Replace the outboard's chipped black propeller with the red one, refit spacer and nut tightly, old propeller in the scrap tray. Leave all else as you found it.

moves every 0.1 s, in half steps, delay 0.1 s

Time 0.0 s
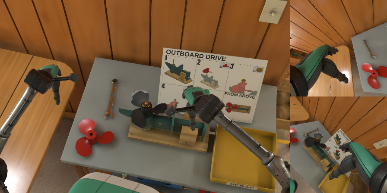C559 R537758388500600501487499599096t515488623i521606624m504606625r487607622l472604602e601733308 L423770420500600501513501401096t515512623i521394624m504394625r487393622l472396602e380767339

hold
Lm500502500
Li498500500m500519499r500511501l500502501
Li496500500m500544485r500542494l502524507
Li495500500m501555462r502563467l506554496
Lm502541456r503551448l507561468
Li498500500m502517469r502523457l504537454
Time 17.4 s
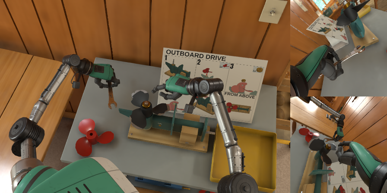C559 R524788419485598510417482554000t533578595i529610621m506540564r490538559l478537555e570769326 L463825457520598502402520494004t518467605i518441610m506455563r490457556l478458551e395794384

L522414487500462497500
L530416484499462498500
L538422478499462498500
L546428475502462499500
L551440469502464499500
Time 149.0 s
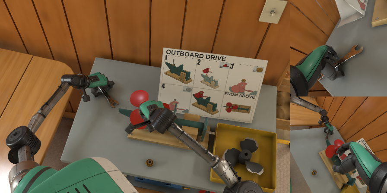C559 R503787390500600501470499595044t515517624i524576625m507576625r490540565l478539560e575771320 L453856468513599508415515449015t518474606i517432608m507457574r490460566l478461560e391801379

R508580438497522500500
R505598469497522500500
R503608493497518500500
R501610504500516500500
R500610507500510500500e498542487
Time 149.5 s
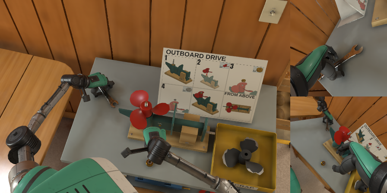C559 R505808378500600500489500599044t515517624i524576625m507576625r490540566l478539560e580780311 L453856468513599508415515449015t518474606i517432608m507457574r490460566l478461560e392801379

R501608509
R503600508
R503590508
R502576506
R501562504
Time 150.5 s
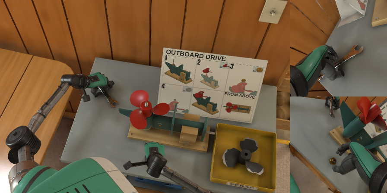C559 R506846381500600499493501600044t515517624i524576625m507576625r490540566l478539560e578795307 L453856468513599508415515449015t518474606i517432608m507457574r490460566l478461560e391801379

hold
hold
R499506498
R498516497
R498522497
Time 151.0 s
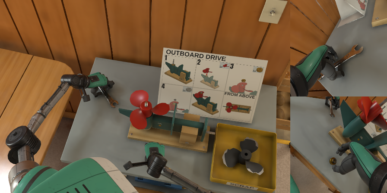C559 R506846381500600500493500600044t515517624i524576625m507576625r490540566l478539560e578795307 L453856468513599508415515449015t518474606i517432608m507457574r490460566l478461560e391801379

R499522498
R500518500
R499514498
R499508498
R500504500
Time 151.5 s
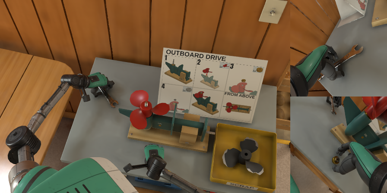C559 R505851381500600500493500600044t515517624i524576625m507576625r490540566l478539560e577797306 L453856468513599508415515449015t518474606i517432608m507457574r490460566l478461560e391801379

hold
hold
hold
Rt500505500i500495500m500495500
hold
Rt500505500i500495500m500495500
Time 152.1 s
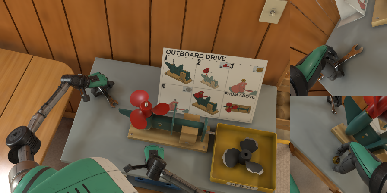C559 R505852381500600500493500600039t515519624i524573625m507574625r490540566l478539560e577798306 L453856468513599508415515449015t518474606i517432608m507457574r490460566l478461560e391801379

Rt500504500i500495500m500495500
Rt500504500i500495500m500495500
Rt500504500i500495500m500495500
Rt500504500i500495500m500495500
Rt500505500i500495500m500495500
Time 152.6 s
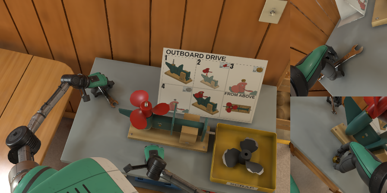C559 R505852381500600500493500600026t515525625i524566625m507566625r490540566l478539560e577798306 L453856468513599508415515449015t518474606i517432608m507457574r490460566l478461560e391801379

Rt499500500i500500499m500494500
Rt500504499i500498499m500498499
Rt501510498i499496499m499497498r500500498l501500498
Rt501514496i499495499r500500497
Rt501510497i499496499l501501497
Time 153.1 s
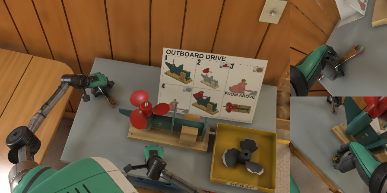C559 R505852381500600500493500600023t515526625i524564625m506564625r490540565l479539559e577798306 L453856468513599508415515449015t518474606i517432608m507457574r490460566l478461560e391801379

Rt501510498i499494499m500496499r500500497
Rm500495498r500500497l501500497
Rl500500498
Rr500500497l500500498
R499492498t501511497l500500498
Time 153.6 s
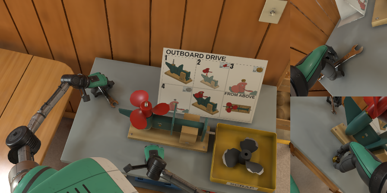C559 R505852381500600500493500600022t515527625i524564626m506563625r490540561l479540555e577798306 L453856468513599508415515449015t518474606i517432608m507457574r490460566l478461560e391801379

R499480496i499493498r500501497l500501498
R499460496l500501498
R498442494r500501498l500501498
R499424491t501512497r500501498e510466510
R498410490t501514497i499492498m500495499l500501499
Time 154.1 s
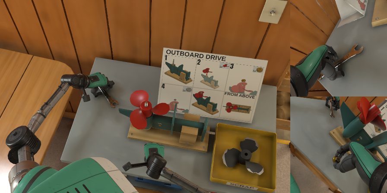C559 R505843380500600500493500600022t515527624i524564626m506563625r490541557l478541552e578795306 L453856468513599508415515449015t518474606i517432608m507457574r490460566l478461560e391801379

R499402491r499501499
R500400493t501513497m500495498r499502499
R498400494500498500500
R498400494500494500500e504454517
R499402496499490498500e503450515
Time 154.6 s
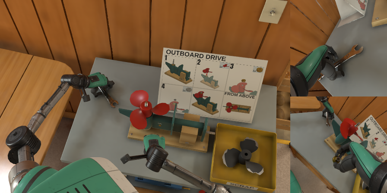C559 R505818378500600500492499600021t515527624i524564626m506563625r490543556l478542551e580786310 L453856468513599508415515449015t518474606i517432608m507457574r490460566l478461560e391801379

R500400497499488498500e502452513
R498400504500488500500e497456517
R499404516498488501500e492458523
R496416537498488501500e484462533
R495432559500488500500
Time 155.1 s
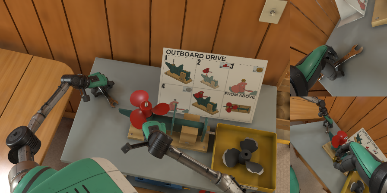C559 R505793379500600500482500598021t515527624i524564626m506563625r490543556l478542551e580774314 L453856468513599508415515449015t518474606i517432608m507457574r490460566l478461560e392801379

R492454579500488500500
R494474592500488500500
R495490597500488500500
R493498598503488500500
R493500595503490500500
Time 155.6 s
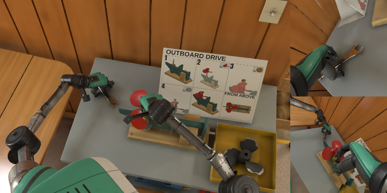C559 R503784401500600499471501596021t515527624i524564626m506563625r490543556l478542551e571769325 L453856468513599508415515449015t518474606i517432608m507457574r490460566l478461560e391801379

R494504589
R496512574
R497526551
R498534528e489506508
R501532512i499491497
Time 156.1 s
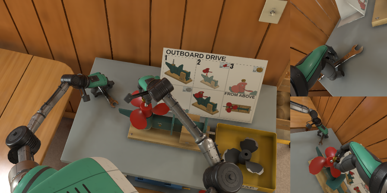C559 R502788419500600499468501595021t515527624i524564626m506563625r490543556l478542551e560768335 L453856468513599508415515449015t518474606i517432608m507457574r490460566l478461560e391801379

R501520502
R502512499
hold
R500502500
hold
